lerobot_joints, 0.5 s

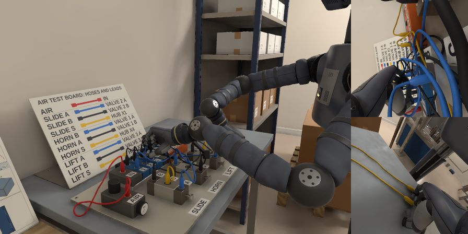R joints 73 20 -92 86 108 -98 -116, 404 -69 836, 1 0 -100, -100 -5 -1, 15, tips 17 26 107, 17 68 108, 6 44 74, -10 40 66, -21 39 60. L joints 39 32 -41 93 18 -43 -31, 702 197 915, 74 37 -56, -50 86 -8, 0, tips 15 -36 106, 18 -56 109, 6 -45 63, -10 -42 56, -22 -42 51. Torso joints 676. Base. Camera 448 938 1251, 18 -95 -25, -98 -19 0
{"right_j1.pos": 73.2, "right_j2.pos": 20.3, "right_j3.pos": -92.2, "right_j4.pos": 85.8, "right_j5.pos": 107.6, "right_j6.pos": -97.8, "right_j7.pos": -116.0, "right_grip.pos": 15, "right_thumb_x.pos": 17.1, "right_thumb_y.pos": 26.2, "right_thumb_z.pos": 106.6, "right_index_x.pos": 17.1, "right_index_y.pos": 67.9, "right_index_z.pos": 107.6, "right_middle_x.pos": 6.2, "right_middle_y.pos": 43.9, "right_middle_z.pos": 74.1, "right_ring_x.pos": -9.8, "right_ring_y.pos": 40.1, "right_ring_z.pos": 66.2, "right_little_x.pos": -21.4, "right_little_y.pos": 38.9, "right_little_z.pos": 59.8, "left_j1.pos": 39.3, "left_j2.pos": 32.5, "left_j3.pos": -41.2, "left_j4.pos": 92.9, "left_j5.pos": 17.6, "left_j6.pos": -43.4, "left_j7.pos": -30.9, "left_grip.pos": 0, "left_thumb_x.pos": 15.0, "left_thumb_y.pos": -35.8, "left_thumb_z.pos": 105.8, "left_index_x.pos": 18.4, "left_index_y.pos": -56.1, "left_index_z.pos": 108.9, "left_middle_x.pos": 6.1, "left_middle_y.pos": -44.8, "left_middle_z.pos": 62.8, "left_ring_x.pos": -10.0, "left_ring_y.pos": -42.1, "left_ring_z.pos": 56.2, "left_little_x.pos": -21.9, "left_little_y.pos": -42.1, "left_little_z.pos": 50.8, "t1.pos": 676.1, "forward.pos": 0.0, "left.pos": 0.0, "turn_left.pos": 0.0}

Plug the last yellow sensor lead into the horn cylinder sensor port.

{"right_j1.pos": 73.2, "right_j2.pos": 19.5, "right_j3.pos": -92.2, "right_j4.pos": 84.2, "right_j5.pos": 107.8, "right_j6.pos": -98.2, "right_j7.pos": -116.7, "right_grip.pos": 15, "right_thumb_x.pos": 16.7, "right_thumb_y.pos": 26.7, "right_thumb_z.pos": 106.8, "right_index_x.pos": 17.1, "right_index_y.pos": 67.6, "right_index_z.pos": 107.0, "right_middle_x.pos": 6.2, "right_middle_y.pos": 44.3, "right_middle_z.pos": 74.5, "right_ring_x.pos": -9.8, "right_ring_y.pos": 40.1, "right_ring_z.pos": 66.1, "right_little_x.pos": -21.7, "right_little_y.pos": 38.9, "right_little_z.pos": 59.8, "left_j1.pos": 38.8, "left_j2.pos": 32.4, "left_j3.pos": -41.9, "left_j4.pos": 90.9, "left_j5.pos": 17.5, "left_j6.pos": -42.5, "left_j7.pos": -31.3, "left_grip.pos": 0, "left_thumb_x.pos": 20.9, "left_thumb_y.pos": -56.9, "left_thumb_z.pos": 92.7, "left_index_x.pos": 23.8, "left_index_y.pos": -34.8, "left_index_z.pos": 93.1, "left_middle_x.pos": 6.1, "left_middle_y.pos": -44.7, "left_middle_z.pos": 62.8, "left_ring_x.pos": -10.5, "left_ring_y.pos": -41.5, "left_ring_z.pos": 56.9, "left_little_x.pos": -21.2, "left_little_y.pos": -41.3, "left_little_z.pos": 51.2, "t1.pos": 675.1, "forward.pos": 0.0, "left.pos": 0.0, "turn_left.pos": 0.0}
